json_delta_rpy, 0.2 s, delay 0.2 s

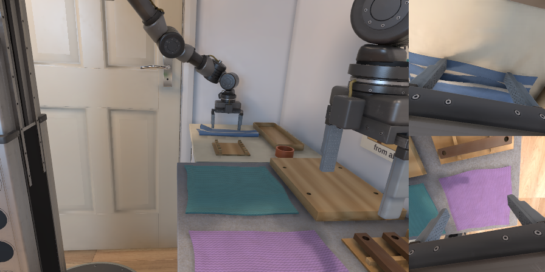R 519 -402 180, 0 0 -100, 0 -100 0, 110. L 547 436 13, 0 0 -100, 100 -9 0, 108. Base. Camera 267 -686 335, 15 94 -30, 99 -15 5

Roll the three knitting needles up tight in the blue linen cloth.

{"left": {"position": {"x": -1.1, "y": -14.4, "z": 19.2}, "rotation": {"roll": -0.1, "pitch": 0.1, "yaw": 0.0}}}
